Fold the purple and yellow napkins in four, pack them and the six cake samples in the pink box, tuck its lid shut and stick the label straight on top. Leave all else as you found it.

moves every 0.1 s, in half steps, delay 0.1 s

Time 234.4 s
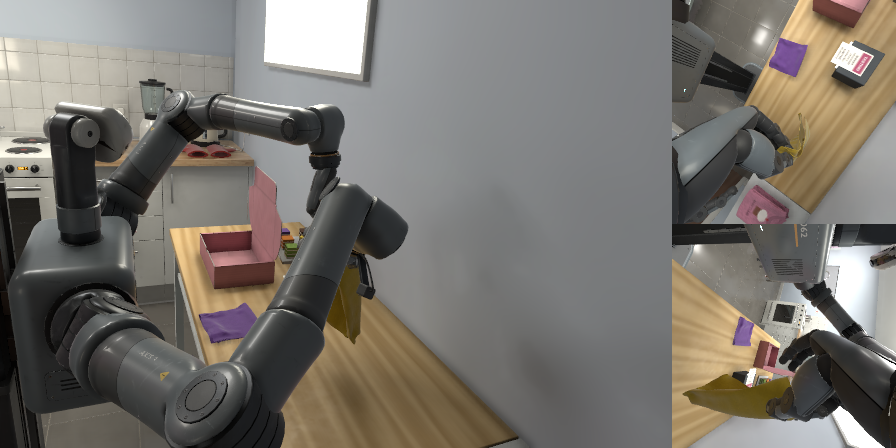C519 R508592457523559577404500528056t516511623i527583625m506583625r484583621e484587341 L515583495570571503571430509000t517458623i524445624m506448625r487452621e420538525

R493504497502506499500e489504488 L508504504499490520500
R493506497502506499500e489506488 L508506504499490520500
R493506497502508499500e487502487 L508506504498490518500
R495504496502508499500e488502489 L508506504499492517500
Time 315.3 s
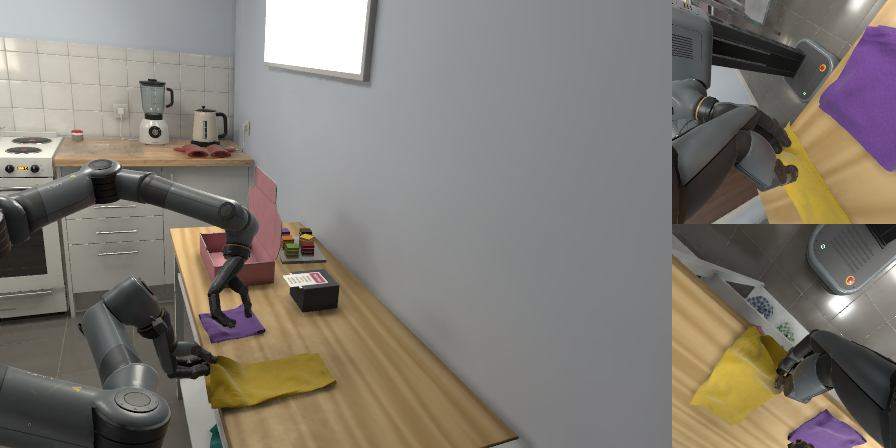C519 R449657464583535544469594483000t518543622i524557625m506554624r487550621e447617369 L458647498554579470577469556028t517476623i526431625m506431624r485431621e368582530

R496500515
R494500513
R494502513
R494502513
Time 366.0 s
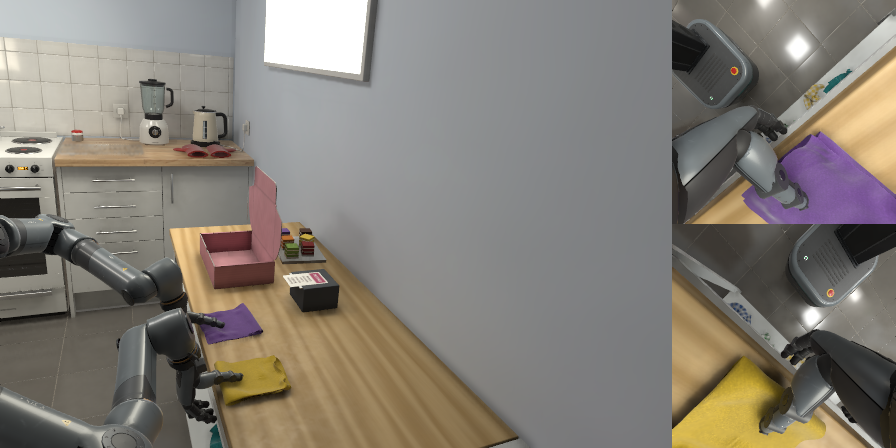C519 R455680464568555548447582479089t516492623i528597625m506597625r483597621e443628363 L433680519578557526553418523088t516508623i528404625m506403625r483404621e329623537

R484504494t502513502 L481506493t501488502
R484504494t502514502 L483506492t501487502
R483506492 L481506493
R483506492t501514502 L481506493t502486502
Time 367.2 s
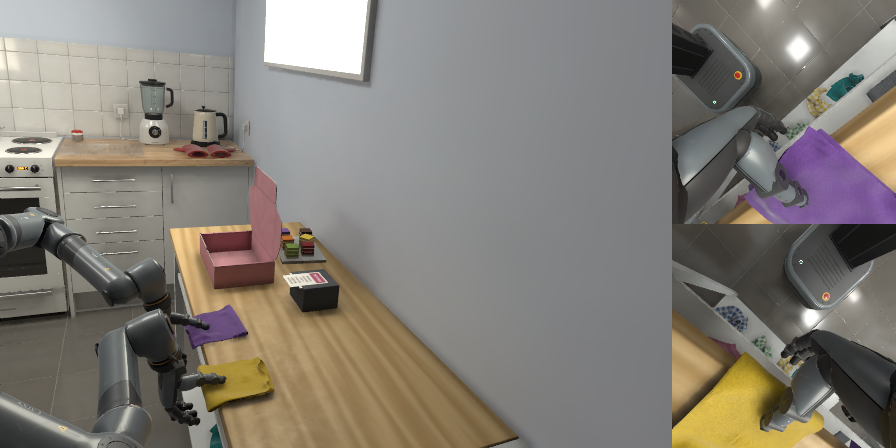C519 R447680461568555548448583480086t516494623i528597625m506597625r483597621e443630361 L425680515578557526552418522086t517506623i528404625m506403625r483404621e322619538

Rt502518502
Lt501483502
R500504500498500501500t501507501i500498500r500496500 L498504501500500500500t500492501r500503500
R499496503498504497500t500508502i500496501m500498500r501494500 L500496500502498496500t500491501i500502500m500502500r500505500
R498486504499506491500t500502500i500499500m500499500r500497500 L500486500504496495500t500499500i500499500m500500499r500502500
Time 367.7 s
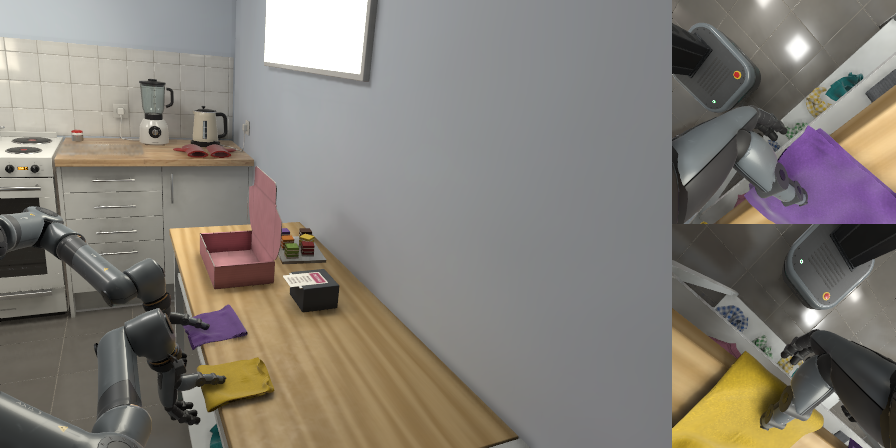C519 R447679461569554548448583480084t517496624i528596625m506597625r483595621e443630361 L425680515579556526551417522084t516504623i528404625m506403625r483405621e322619538

R499478506501506490500t500507501i500496501m500498500r500497500 L503478501504496492500t500495501i500502500m500502500r500503500
R502478506501506487500t500500499i500500499m500498500r500502500 L508478502505496489500t500500499i500500499r500499500
R507484507502506484500t500502500i500498500r500497500 L515486504508494487500t500498500i500501500r500502500
R513488508503506483500t500497499i500501499r500501500 L519494507510494486500t500493500i500502500m500503500r500502500
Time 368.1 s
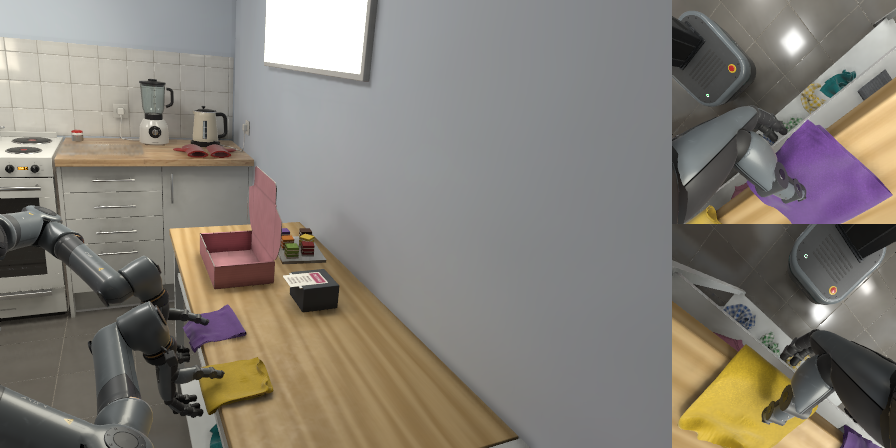C519 R447675463576548545455588482076t517501624i528593625m506595625r483592621e443629364 L426675516581549531545413520078t517500624i528405625m506405625r483407621e321618538

R516490506505506482500t500500499i500499500r500498500 L520496508509494484500t501500500m500502500r500500499
R512492504504504485500t500508501i500495501m500497500 L515494504508496487500t500499500i500504500m500504500r500501500
R504492502t500502500i500498500m500496500 L506492501t500499500i500501500m500501500
R500490500t500504500i500496500m500495500r500497500 L497490499t500490500i500504500m500503500r500504500
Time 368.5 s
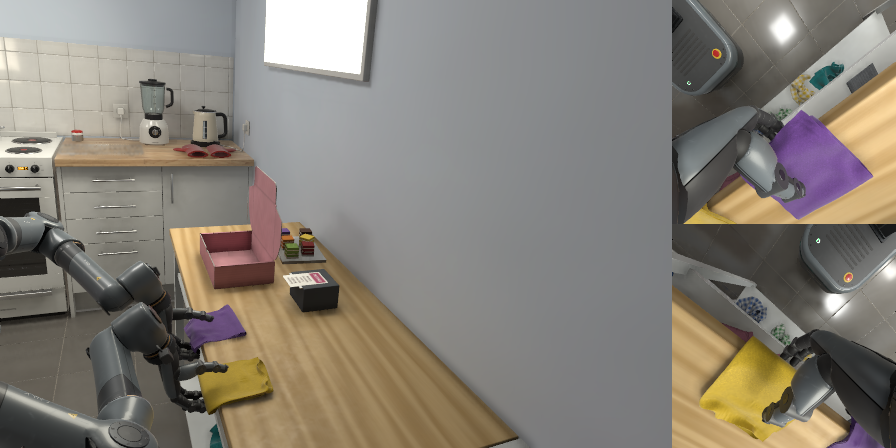C519 R450673464582538543465592486072t517503624i528590625m506593625r483591621e443629367 L430674517584539537536408516073t517498624i528408625m506408625r483408621e322622537

R497490499t500500499m500496500 L496488501t500497500m500504500r500503500
R497492499t500502500i500496500m500495500r500496500 L496490498t500496500i500504500m500505500r500504500
R499494498t500503500m500496500r500496500 L495492496i500504500m500505500r500504500
R498496497t500504500i500496500m500495500r500496500 L494494499t500497500i500504500m500505500r500505500
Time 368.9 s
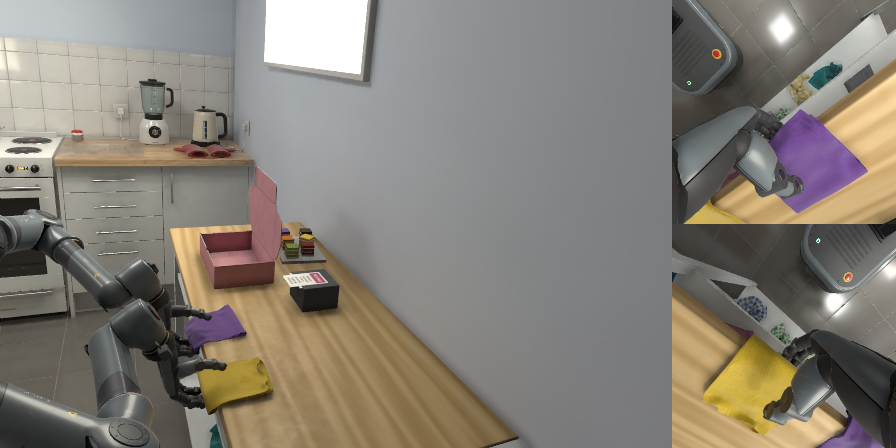C519 R450671464582538543465592486066t517505624i527587625m506587625r484587621e443628367 L429672517584539537536408515064t517492624i527411625m506412625r484412621e321620537

R496496498i500496500m500496500r500496500 L494494499t500497500i500504500m500505500r500505500
R496496498t500503500i500496500m500495500r500495500 L494494499t500497500i500504500m500505500r500505500
R498496497t500504500i500495500m500495500r500495500 L494494499t500497500i500504500m500505500r500505500
R498496497t500508500i500495500m500495500r500495500 L496494498t500497500i500505500m500505500r500505500
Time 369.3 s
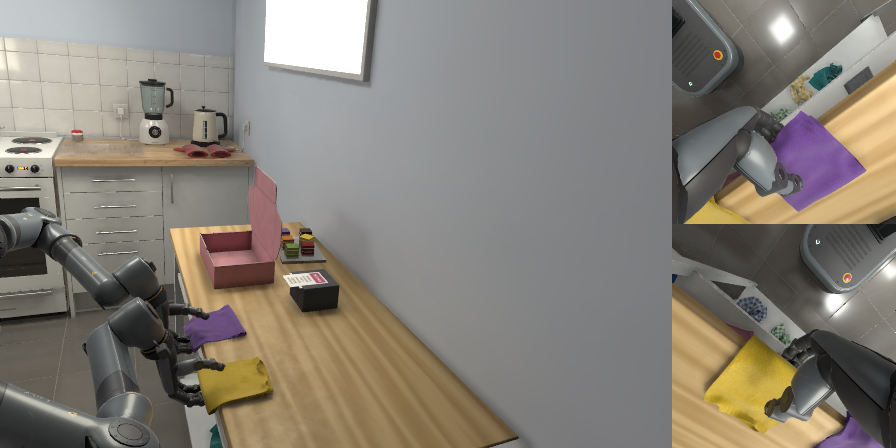C519 R449670463582538543465592486057t517509624i527582625m506582625r484582621e444628366 L428670517584539537536408515056t517489624i527416625m506418625r484418621e320619537

R499496498t500509500i500495500m500495500r500495500 L496494498t500497500i500505500m500505500r500505500
R499496498t500504500i500495500m500496500r500495500 L497496499t500496500i500505500m500505500r500504500
Rt500504500m500497500 Lt500496500i500505500m500503500
Rt500504499i500496499m500498499 Lt500496500
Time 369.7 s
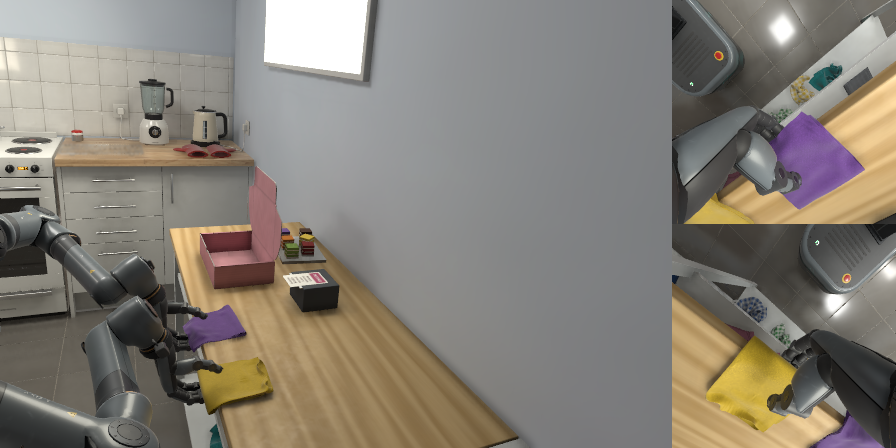C519 R449669463582538543465592486043t517517624i526576625m506576625r485576621e444628366 L427669517584539537536408515046t517485624i526422625m506424625r485424621e320618538

Rt500501500i500499500m500499500 Lt500495499i500504499m500502499r500505500
Rt500501500 Lt500490498i500506499m500504499r501506500
Lt500499500i500501500m500501500r500501500
Li500498501m500499501r500497500
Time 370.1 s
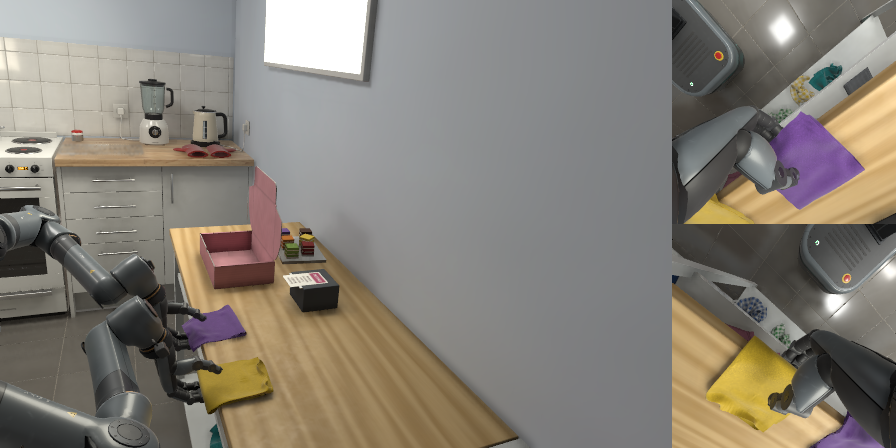C519 R449669463582538543465592486040t517519624i526575625m506575625r485575621e444628366 L427669517584539537536408515034t517478623i526428624m506427624r485429621e320618538

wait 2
Lm500499500
Rt500502500i500498500m500498500r500498500 Lt500498500i500502500m500502500r500502500
Rt500504500i500497500m500499500r501493500 Lt500496499i500504499r501507500
Rt500501500i500498500m500499500r500498500 Lt500499500i500503500m500501500r500501500
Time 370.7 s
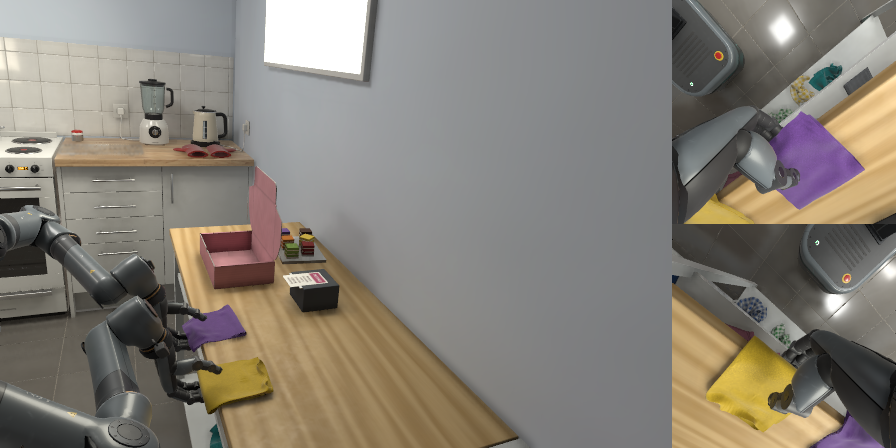C519 R449669463582538543465592486038t517520624i526574625m506574625r485574621e444628366 L427669517584539537536408515038t517480624i526426625m506426625r485426621e320618538

R497500499t500502500i500498500m500499500r500495499 L500498500t500498500i500502500m500501500r500504500
Rt500509498i500495499m500496499r500496499 Lt500493499i500505499m500503499r500504500
Rt499500500i500499500m500499500r500499500 Lt501485497i499509498m500505499
Rt500506499i500496499m500498499r500497500 Lt501485497i499509498m500505499r500504500
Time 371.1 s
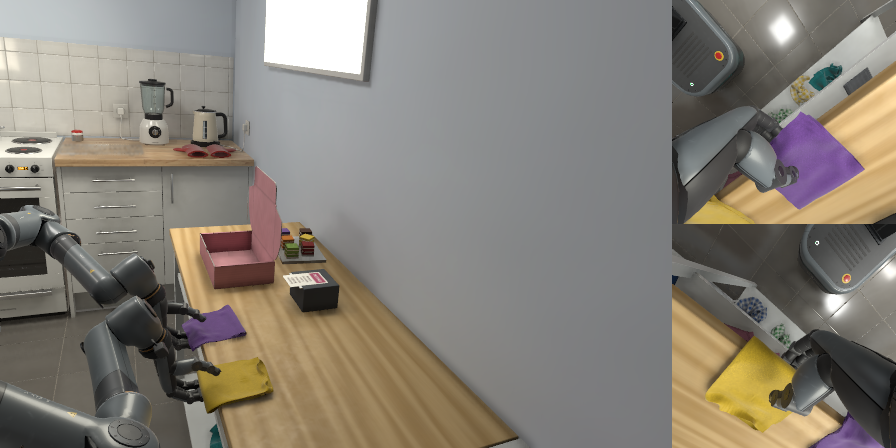C519 R448669463582538543465592486029t517525623i526570624m506572624r486568621e444628366 L427669517584539537536408515030t517475623i526430624m506428624r485431621e320618538

R499500498t500498500i500500501m500499500r500501500 L500500500t501485496i499510498m500506499r500503500
Rt500501500i500499500m500499500r500498500 L500498500t500491498m500505499r500503500
Rt501507499i500496499m500498500r500497500 Lt499511503i500497501m500500501r500498500
Rt500500501i500499500m500498501r500501500 Li501494502
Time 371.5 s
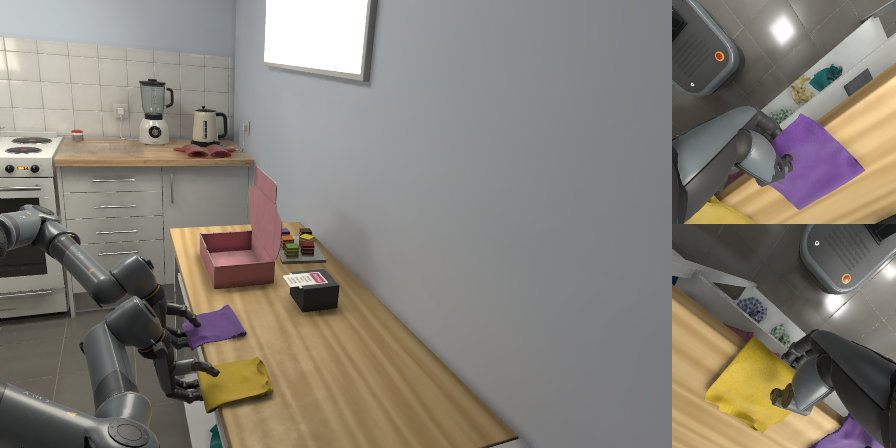C519 R448669463582538543465592486028t517525623i526569625m506571624r486568621e444628366 L426669516584539537536408516007t518459619i525437623m506435623r486435621e319618538

Rt500503500i500497500m500499500r500497500 Li501492502m500497501
Rt499497501i500501501r500501500 Lt499504501i500498501m500500501r500501500
Rt499500500m500499500r500498500 Li500502500r500501500
R499502498t500505499i500498499m500498500r500497500 Lt500498500r500502500
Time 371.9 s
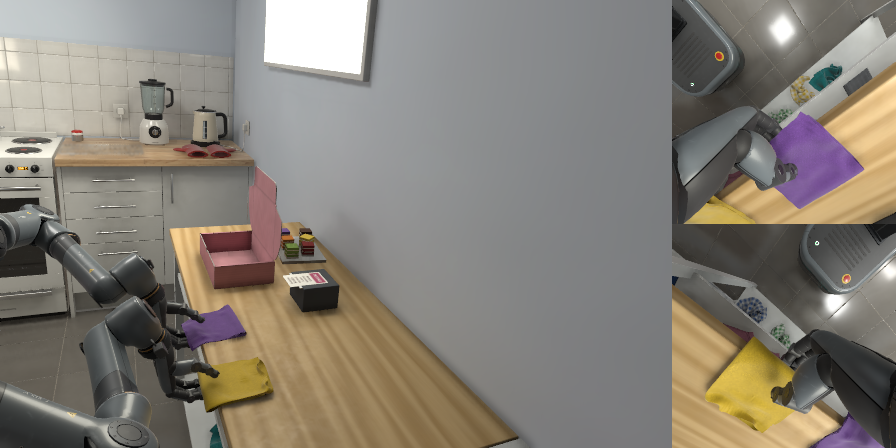C519 R448669463582538543465592486024t517528623i525567625m506569624r486566621e444628366 L427669516584539537536408515025t517473623i526431625m506433624r486433621e319617538

Rt500502500i500497500m500497500r500498500 L501500502r500505500
Rt500501500i500499500m500499500r500498500 L501502502t501492498i500505498m500502499
R500500500t501507498i500495499m500498499r500497500 Lt501486496i499508497m500504498r500504500
Rt500500501i500499500m500497500r500501500 Lt502483495i499510497m500505498r500502500
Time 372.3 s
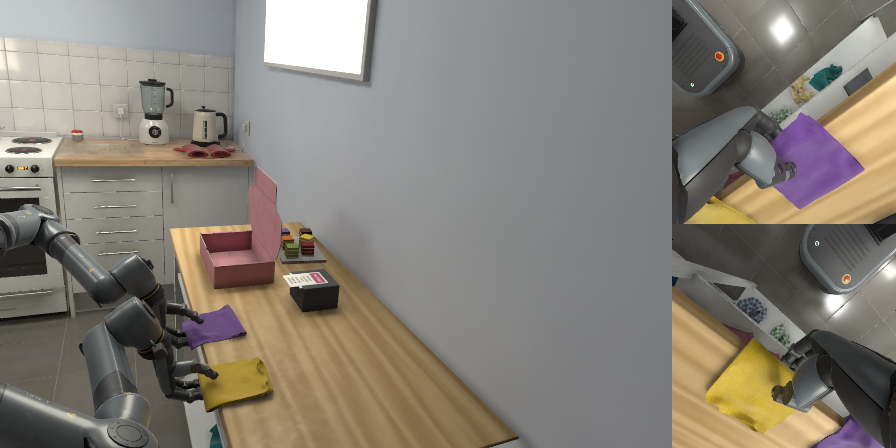C519 R448669462582538543465592486020t517530623i525565625m506567624r486564621e444628366 L426669516584539537536408515018t517469623i525435624m506434624r486437621e319617538

Rt500505499i500497499m500498500r500497500 Lt501486496m500505499
Rt499496502i500501501m500500501r500502500 Lt501494498r500501500
R500500500t500498500m500499500r500501500 Lt500501501i500503500r500502500
Rt500499501r500499500 Lt500501501i500504500
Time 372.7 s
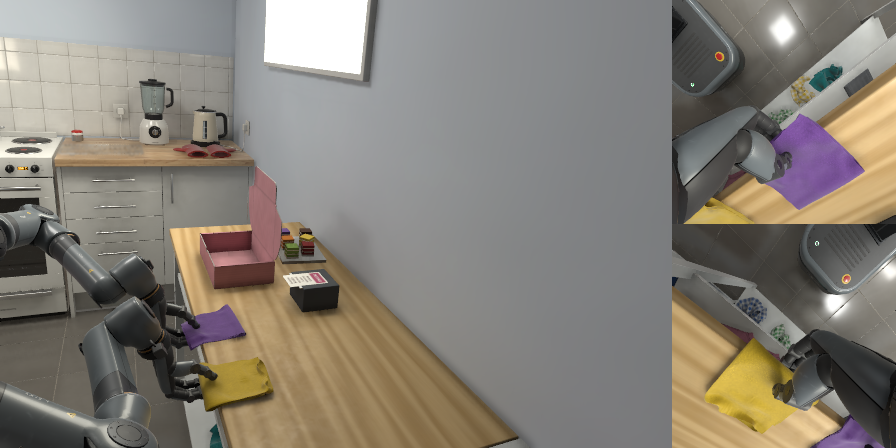C519 R448669462582538543465592486016t517532623i525563624m506565625r486563621e444628366 L426669517584539537536408516001t518456619i525439623m506438623r486439621e319617538

Rt500502500i500499500m500499500r500495500 L501498502501500497500t500496499i500506499m500502500r500502500
Rt501507499i500497499m500499500 Lt500496499m500502500r500502500
Rt500501500i500498500m500497500r500500499 L503500501t500498500r500503500
Rt500504499i500497500m500499500r500498500 Lm500502500
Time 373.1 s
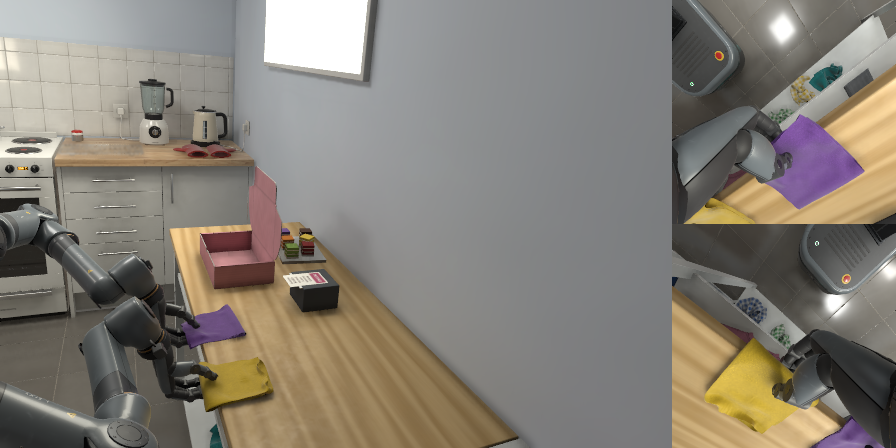C519 R448669462582538543465592486012t517534623i525562624m506564624r486559621e444628366 L426669517585539537535408516000t518457620i525440624m506440623r486441621e319617538

R499502498t501509497i500494498m500497499r500498500 Lt501493497i499508497m500504499
Rt502518493i499489496m500495498r500496500 L503500501t501490496i499509497
Rt503524489i499486494m500493497 L501500502t502483493i499513496m500506498r500501500
R500502500t503521490i499488495m500494497r500499500 L501502502t502481491i499514494m500507497
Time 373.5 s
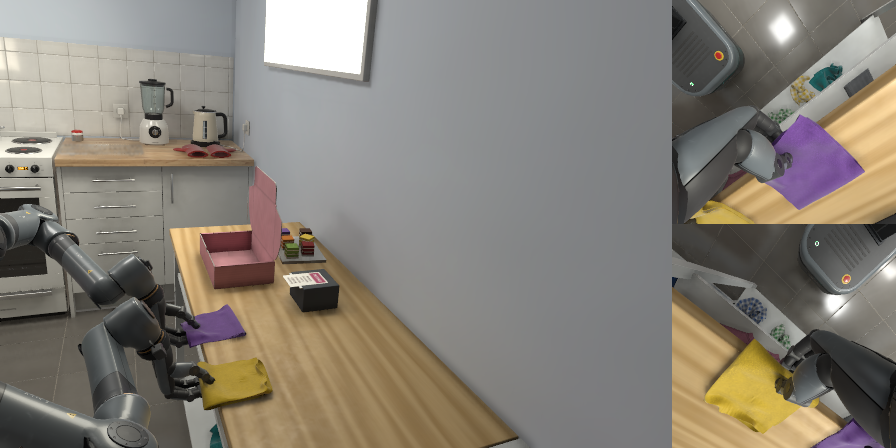C519 R448670462582538543465593486000t518542621i524557623m506560623r487557621e444628366 L426669516585538537535408516000t518457620i525441624m506440623r487443621e319617538

R499504498t503521490i499487495m500495498 L500502500t503480490i499516494m500508497r500501500
R499504498 L500504500t503479489r500502500
Rt504521490i499485494m500495498r500499500
Ri499484494m500494498r500498500 Li499517493m500507497
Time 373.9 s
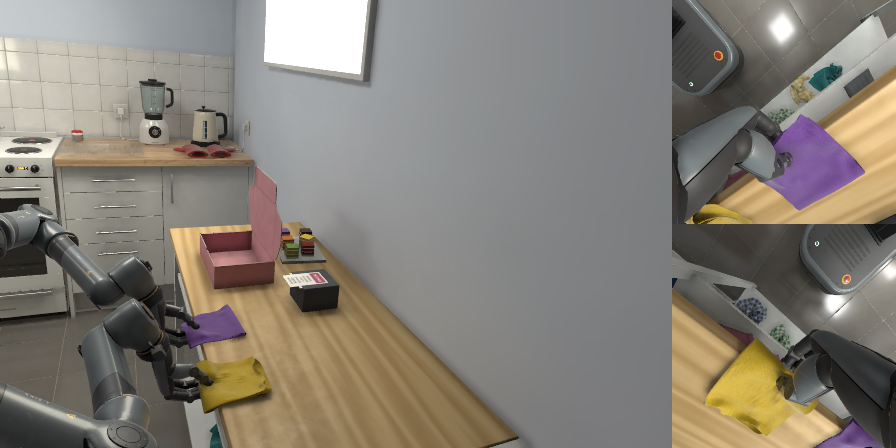C519 R448670462582538543465593486000t517545620i525558624m506558623r487557621e443628366 L426670516585538537535408515000t518456620i525440624m506442623r487445621e318617538

Li499518493
R500502500t504521490 Lt503479489m500508497
Rt504522489i499483493m500493497r500499500
Lt503478489
Rr500499500 Lr500501500
hold
R500500500 Lm500508497
R500494500 L501496502
R501488502 L503488501
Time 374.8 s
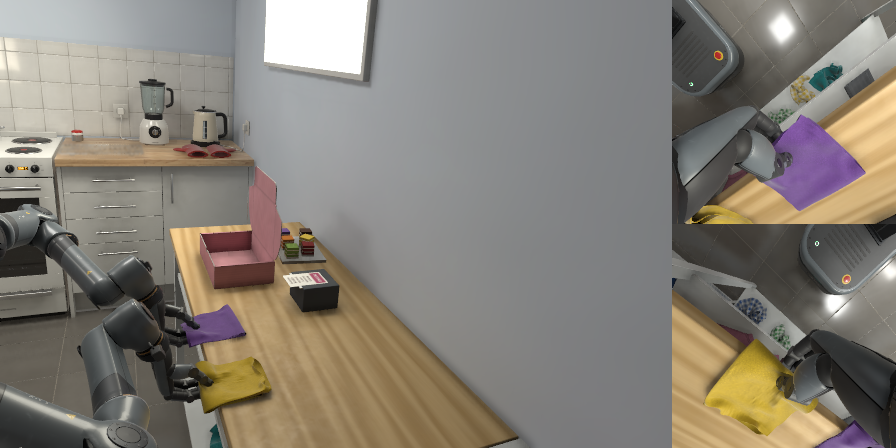C519 R447670462582538543465593486000t517545621i524558624m506558623r487554621e443628366 L426670516585538537535408515000t518457621i525441624m506442624r487446621e318617537

R503484501 L503484501i498518493
R503482501 L504482502
R503482501 L504482502t503477489
R501484502 L501484502r500501500
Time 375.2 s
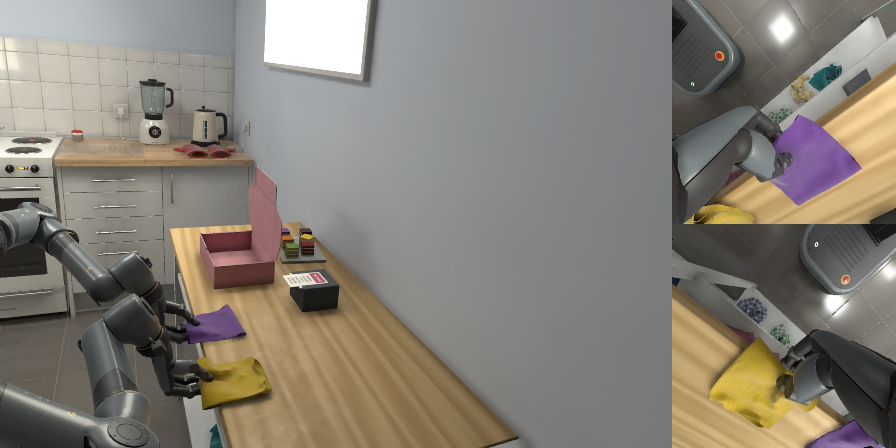C519 R448667462582538543465592486000t517545621i524558624m506558623r487554621e444627366 L426667517585538537535408515000t518457621i525441625m506443624r487446621e318616538

R503482501 L503482501i498519492m500509496
R504480502 L504482499
R506482501 L506480501
R506482501 L507480503t503476488e507500500
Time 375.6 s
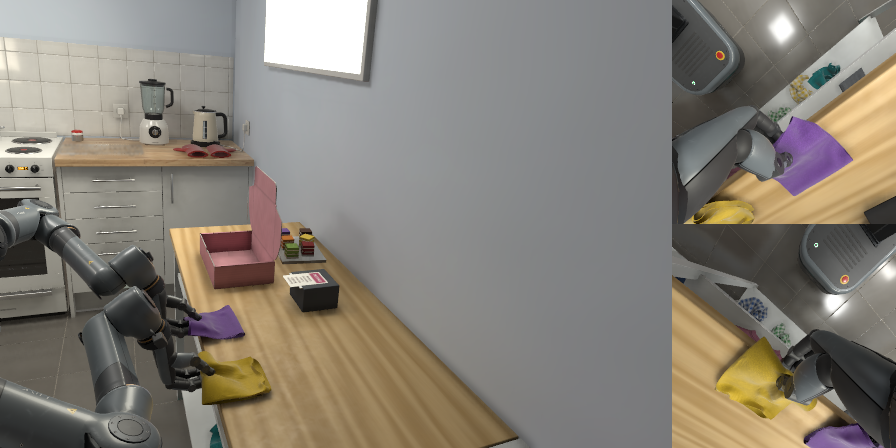C519 R449663462582538543465592486000t517545621i524558624m506558623r487554621e445625366 L427663517585538537535408515000t518457621i525441625m506442624r487447622e319614538

R506480501 L507482503
R504480502 L504482502
R502488503 L503486501
R501496502
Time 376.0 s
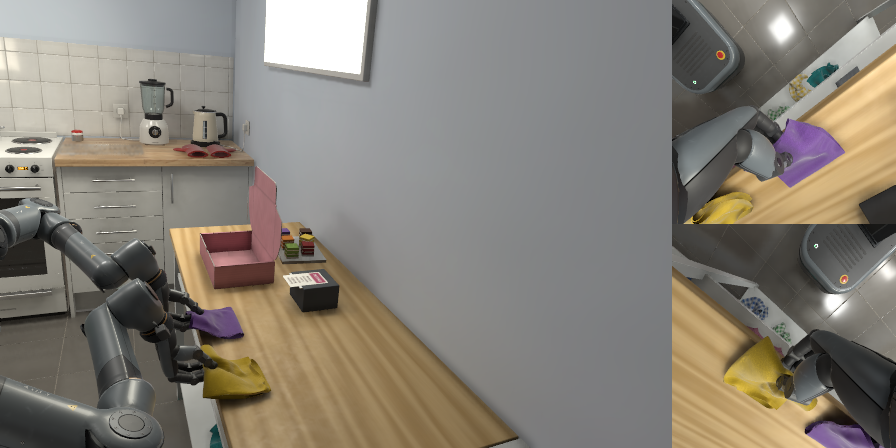C519 R450659463582538543465592486000t517545621i524558624m506558623r487554621e445624366 L428659517585538537535408516000t518457621i525441625m506442624r487447622e320613539

hold
hold
hold
R507482500495500511500 L507484503495500511500
R517464501493498522500 L514466507487502521500
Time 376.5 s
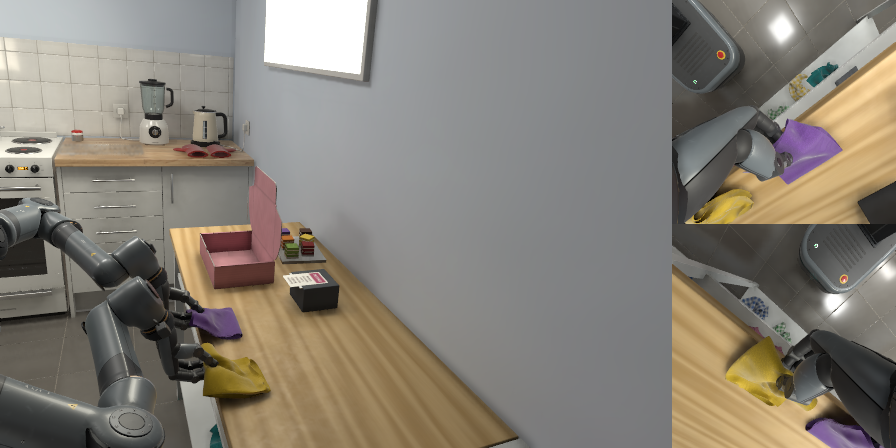C519 R450659463582538543465592486000t517545621i524558624m506558623r487554621e445623367 L428658517585538537535408516000t518456621i525441625m506442624r487447622e320613539

R521460503492496527500 L519458507485504524500
R520462501492496527500 L518460505485504524500
R518458502492496527500 L518460505485504524500
R517458501492496527500 L516458506485504524500
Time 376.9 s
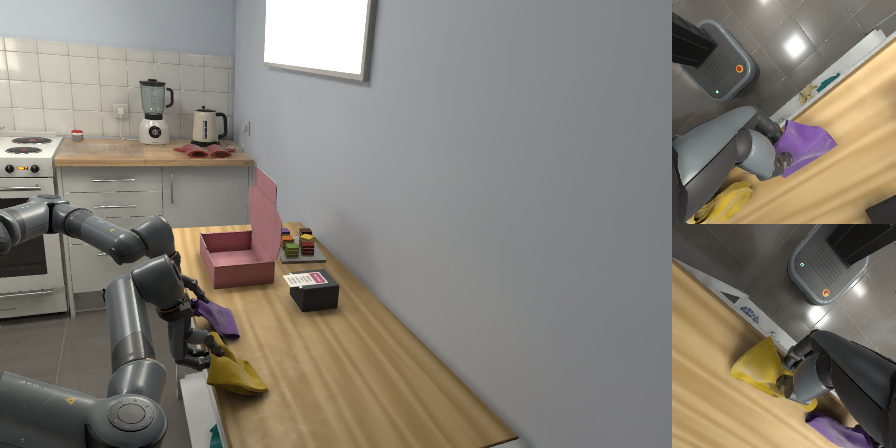C519 R453651463572554542449584480000t517545620i524558624m506558623r487554621e447619367 L432651518577555531550417524000t518456621i525441625m506442624r487447622e328610540

R512462492493498526500 L508460497485504524500
R505462482493498526500 L502462489486504522500
R502462477493498526500 L497462485486504522500
R500462478493498526500e505474497 L497462485486502522500
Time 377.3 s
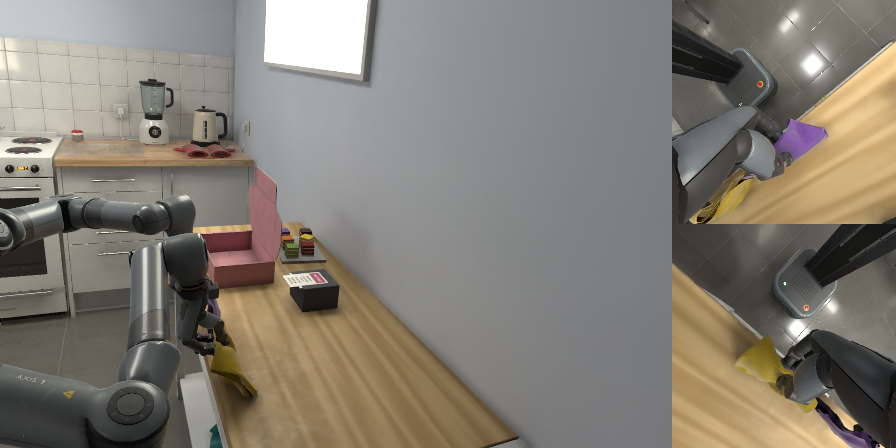C519 R456643461559570540434570474000t517545620i524558624m506558623r487554621e448614368 L433643518567571522564430531000t518456621i525440625m506442624r487447621e338608540

R499464481492496524500e507460493 L497464485486502522500e543482496
R501464476494496523500e507452486 L497468485486504522500e534470497
R502474460497498517500e503460462 L494478477490504514500e519466499
R503488443499500510500e499480445 L493488468493504507500e506474498
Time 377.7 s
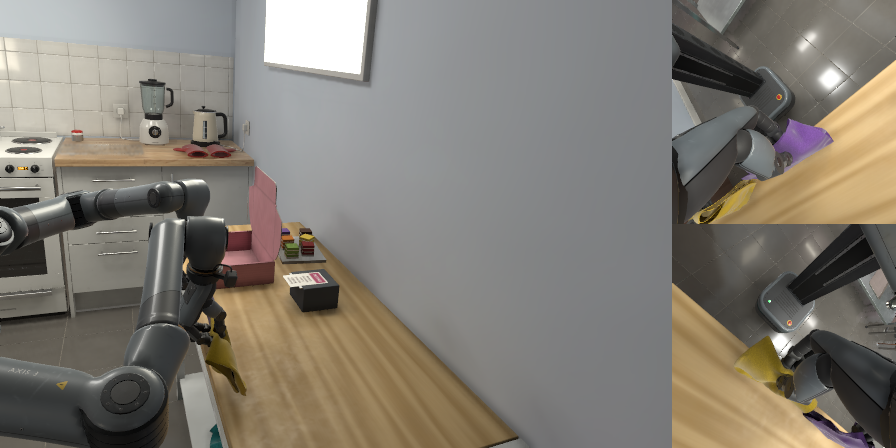C519 R455636456543582538423555469000t517545620i524558624m506558623r487554621e449607366 L432635514555583511575445537000t518456621i525440625m506442624r487447621e346604540

R502496434500500507500 L491492465493504504500e503484501
R503496433499498506500 L492494467494504502500
R504496435499498506500 L492496467494504502500
R503496436499500506500 L492496467493504504500
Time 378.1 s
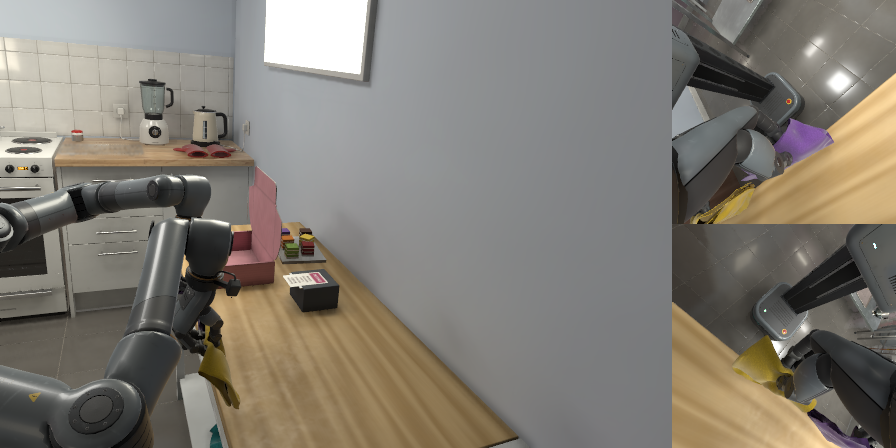C519 R455634443538584538420551468000t517545620i524558624m506558623r487554621e448603352 L430633507552585506578450537000t518456621i525440625m506442624r487447621e348600539

R503494436499500506500 L492494467493504504500
R504496435500498507500 L492494467492504503500
R504496435500498507500 L492494467494504502500
R503494440 L493496468494504502500r500501499
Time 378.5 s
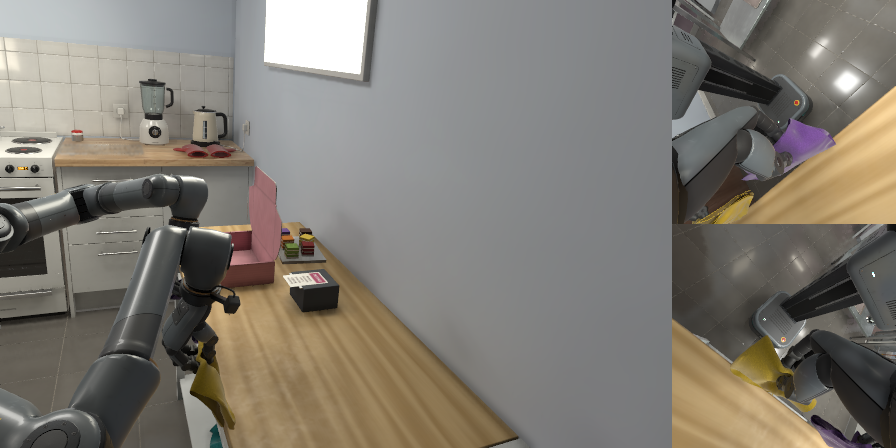C519 R456633429534586539418547468000t517545620i524558624m506558623r487554621e444603339 L429632499550587500581454537000t518456621i525440625m506442624r487447621e350601539

R502496463499500503500 L497498481
L498500494498502501500
hold
hold
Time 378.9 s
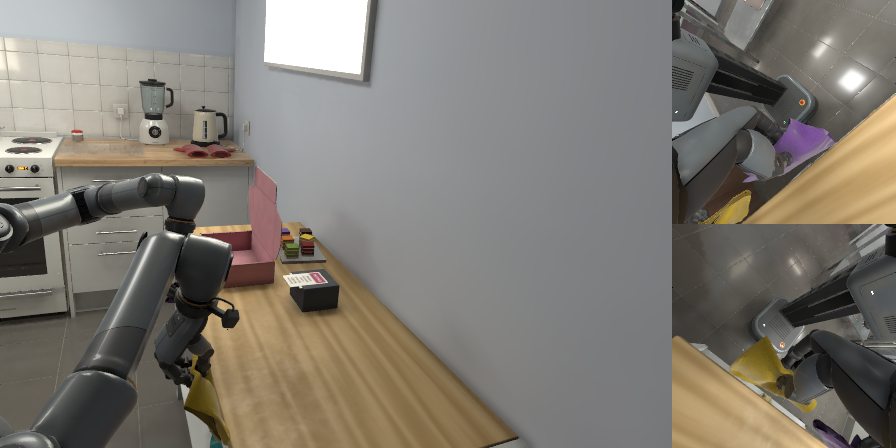C519 R456632420532586539417545467000t517545620i524558624m506558623r487554621e440602331 L428631495549587496582456537000t518456621i525440625m506442624r487448621e351601539

hold
hold
hold
R500498500 L500496500
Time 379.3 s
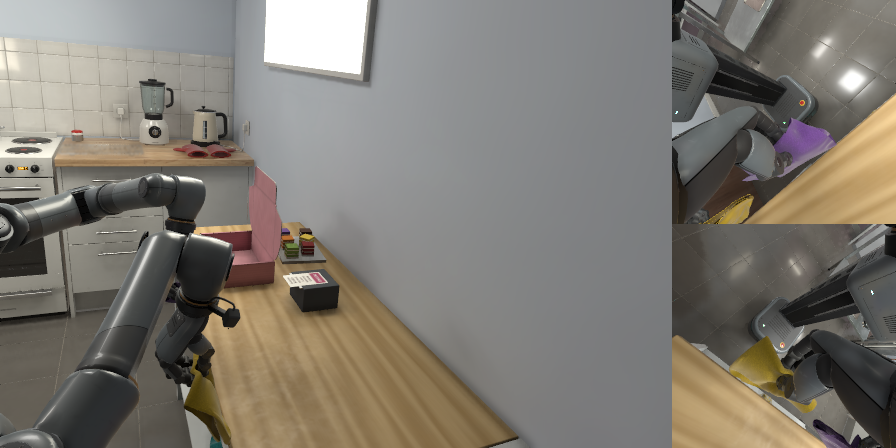C519 R456632420531587539417545467000t517545620i524558624m506558623r487554621e440602332 L428632495549587496582456537000t518456621i525440625m506442624r487448621e351601539

R500486500e501486502 L500486500e500484500
R500468500e501472502 L500468500e500470500
R500454500e501460502 L499454498e500458500
R497448499e501452502 L499448498e500452500
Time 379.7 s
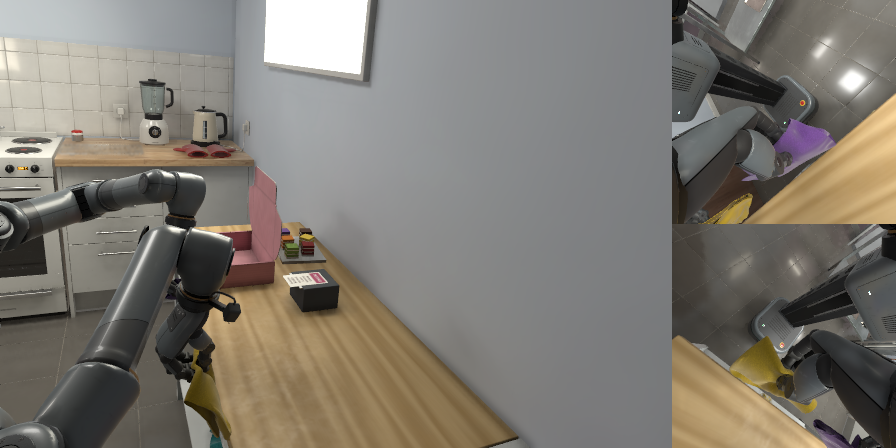C519 R456629420532587539417545467000t517545620i524558624m506558623r487554621e440599332 L428628495549587496582456537000t518456621i525440625m506442624r487448621e351598539

R497454499e500456500 L500454500e500456500
R500458500e500458500 L500456500e500458500
R500462500e500458500 L500462500e497458499
R500474500e499464498 L500474500e496464501
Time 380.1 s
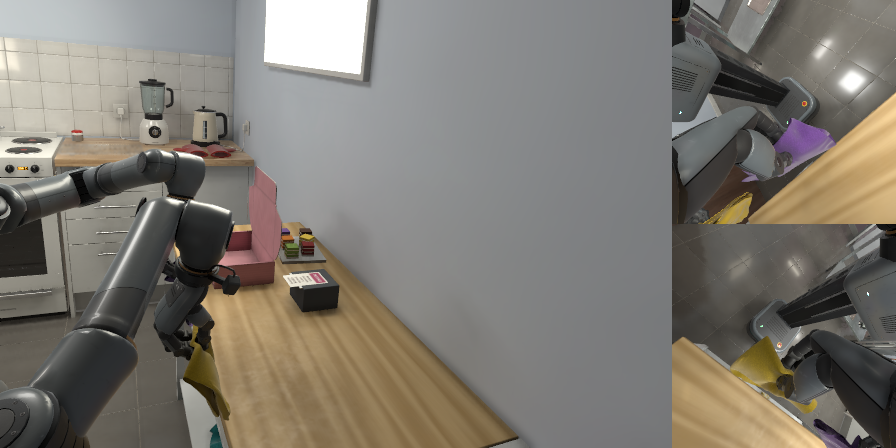C519 R456618420532587539417545467000t517545620i524558624m506558623r487554621e441589332 L428617495549587496582456537000t518456621i525440625m506442624r487448621e351588539

hold
hold
hold
hold
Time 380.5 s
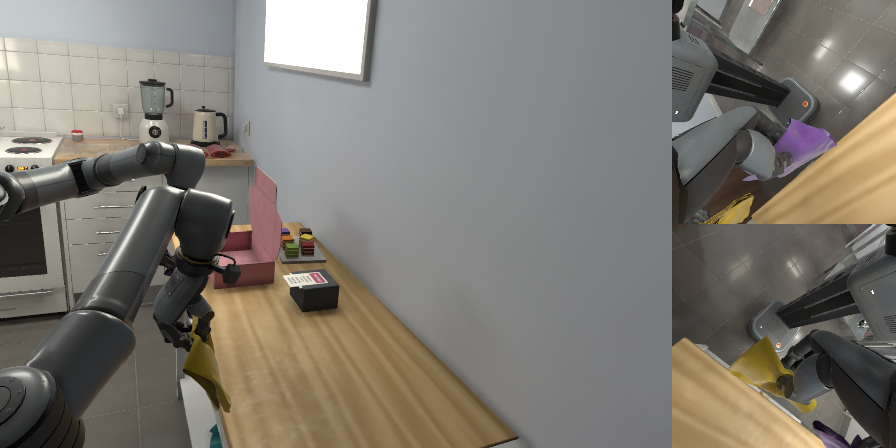C519 R456615420531587539417545467000t517545620i524558624m506558623r487554621e440585332 L428614495549587496582456537000t518456621i525440625m506442624r487448621e351583539

hold
hold
hold
hold
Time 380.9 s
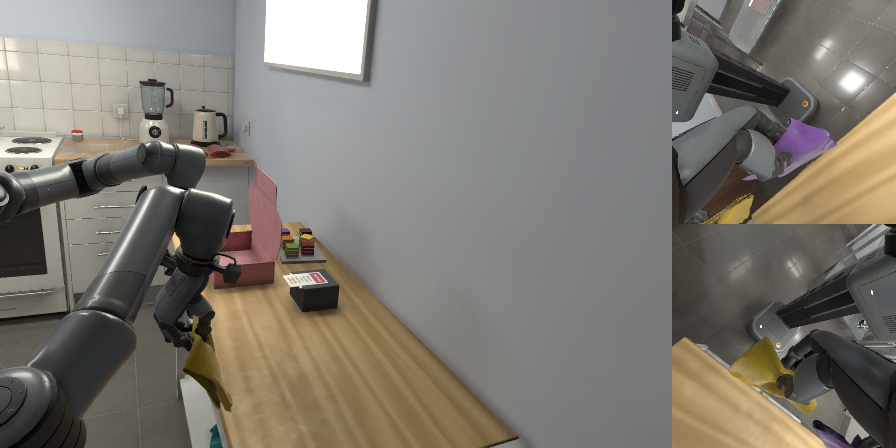C519 R456615420531587539417545467000t517545620i524558624m506558623r487554621e440585332 L428614495549587496582456537000t518456621i525440625m506442624r487448621e351583539

hold
hold
hold
hold
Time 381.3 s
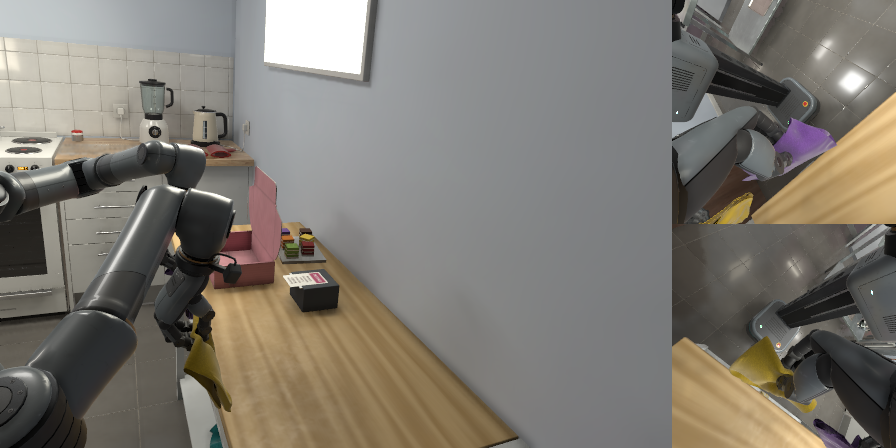C519 R456615420532587539417545467000t517545620i524558624m506558623r487554621e440585332 L428614495549587496582456537000t518456621i525440625m506442624r487448621e351583539

hold
hold
hold
hold
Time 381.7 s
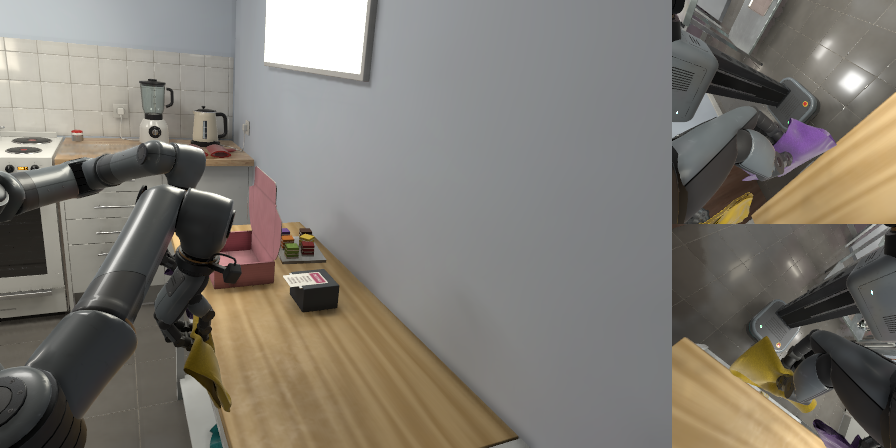C519 R456615420532587539417545467000t517545620i524558624m506558623r487554621e440585332 L428614495549587496582456537000t518456621i525440625m506442624r487448621e351583539

hold
hold
hold
hold
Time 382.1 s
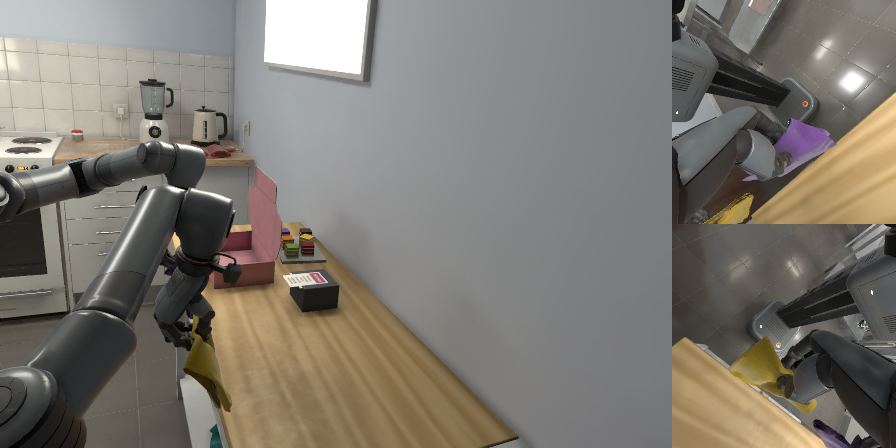C519 R456615420532587539417545467000t517545620i524558624m506558623r487554621e440585332 L428614495549587496582456537000t518456621i525440625m506442624r487448621e351583539

B500500504
B501500511
B501500520
L499500503 B501500528
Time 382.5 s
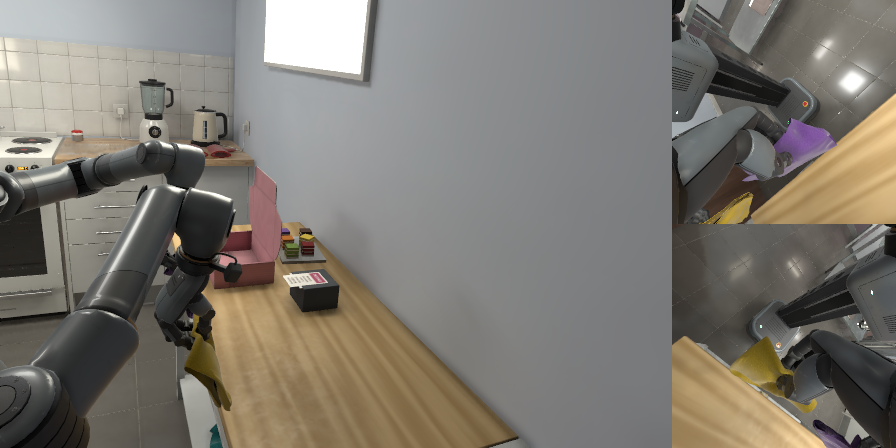C519 R456615422531587539417545466000t517545620i524558624m506558623r487554621e441585333 L427614496549587497581456538000t518456621i525440625m506442624r487448621e350583539

B501500535
R498498501 L497498502 B502500541
R498498501 B502500546
R499500503 B503500552
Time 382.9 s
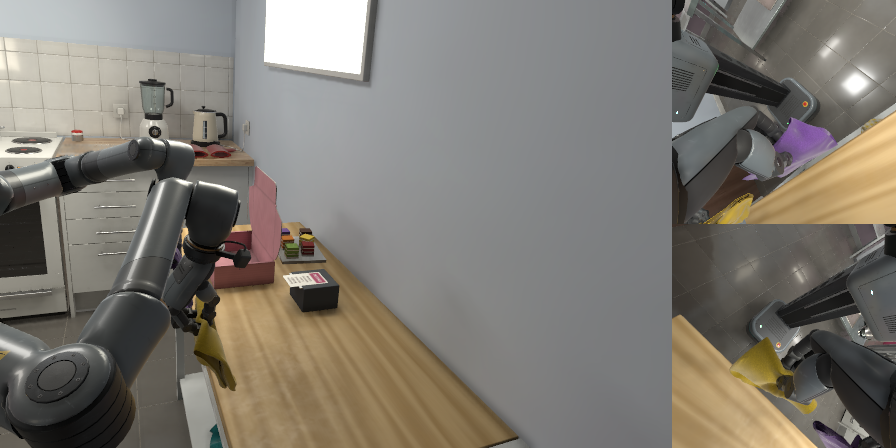C519 R455615434527587542421545458000t517545620i524558624m506558623r487554621e449585344 L418614505549587502577456546000t518456621i525440625m506442624r487448621e337583540

B503500558
L498500501 B503500563
B503500568
L497500499 B503500572
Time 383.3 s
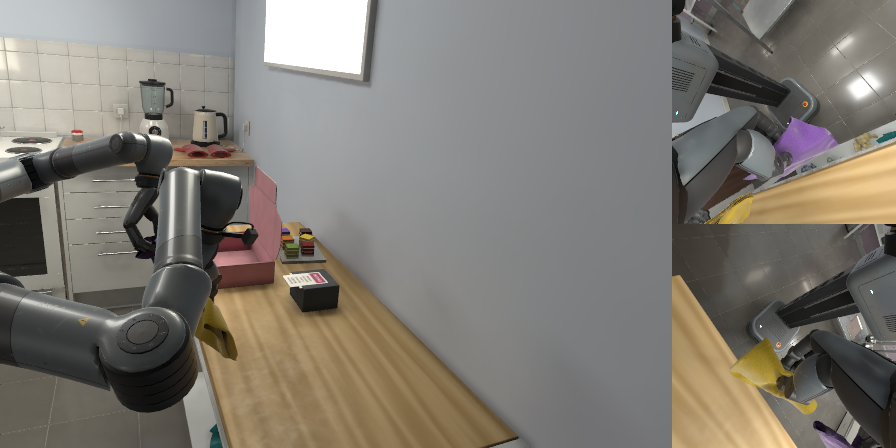C519 R450615455519587546429545445000t517545620i524558624m506558623r487554621e460585366 L401614519548587510568456558000t517456621i525440625m506442624r487448621e315583539

B503500576
R498498501500498500500 L500500500500498500500 B504500579
B504500581
L498500501 B504500583
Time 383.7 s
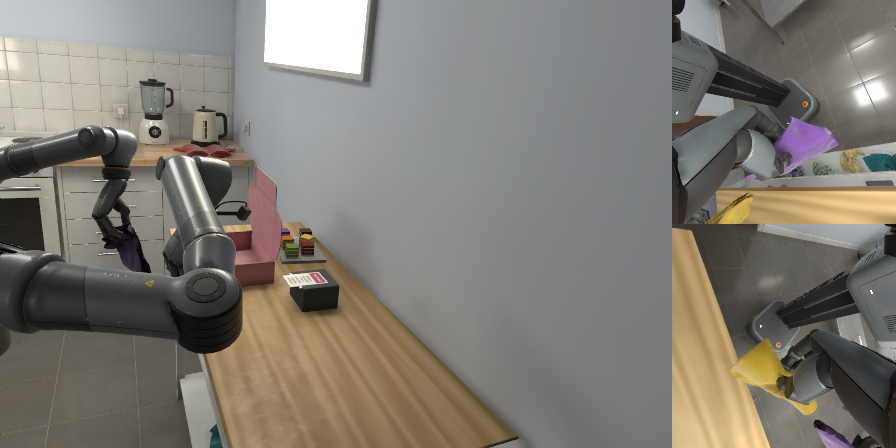C519 R437615481508587549444545430000t516545620i524558624m506558623r487554621e467585396 L376614531544587521553456572000t517456621i525440625m506442624r487448621e288583532

B504500584
B504500584
B504500584
B504500583
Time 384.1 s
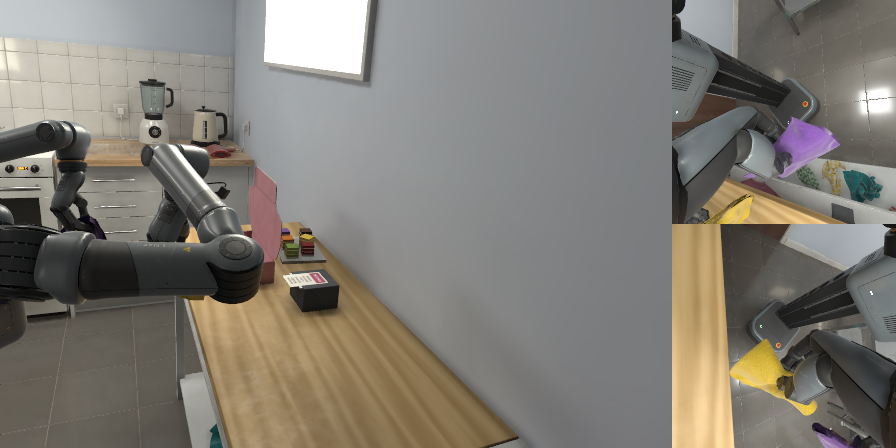C519 R418615505495587550463545418000t516545620i524558624m506558623r487554621e468585430 L345614539537587531533456584000t517456621i525440625m506442624r487448621e260583517

B504500581
B504500578
B504500575
B503500572
